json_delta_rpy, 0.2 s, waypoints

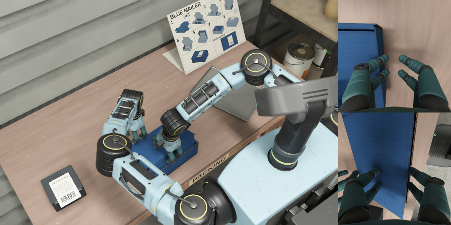R 430 83 118, 19 2 -98, -97 -13 -19, 56, tips 19 -37 131, 19 35 131, -19 35 131, -19 -38 131. L 581 136 86, 7 1 -100, 99 12 7, 19, tips 19 16 131, 19 -19 132, -19 -20 132, -19 16 131. Base. Camera -154 451 1193, 53 -34 -78, -55 -84 0

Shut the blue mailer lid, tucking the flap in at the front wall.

{"right": {"position": {"x": -7.4, "y": -1.1, "z": -10.6}, "rotation": {"roll": -1.3, "pitch": 10.2, "yaw": -0.1}, "grip": 0.36, "thumb": {"thumb_x": 0.0, "thumb_y": 2.4, "thumb_z": 0.1}, "index": {"index_x": 0.0, "index_y": -3.7, "index_z": -0.3}, "middle": {"middle_x": 0.0, "middle_y": -3.0, "middle_z": -0.4}, "ring": {"ring_x": 0.0, "ring_y": 2.8, "ring_z": 0.6}}, "left": {"position": {"x": -5.1, "y": 31.5, "z": 32.2}, "grip": 0.16, "thumb": {"thumb_x": 0.0, "thumb_y": -0.2, "thumb_z": -0.5}, "index": {"index_x": 0.0, "index_y": 2.1, "index_z": -1.0}, "middle": {"middle_x": 0.0, "middle_y": 1.6, "middle_z": -1.0}, "ring": {"ring_x": 0.0, "ring_y": -0.1, "ring_z": 0.1}}}
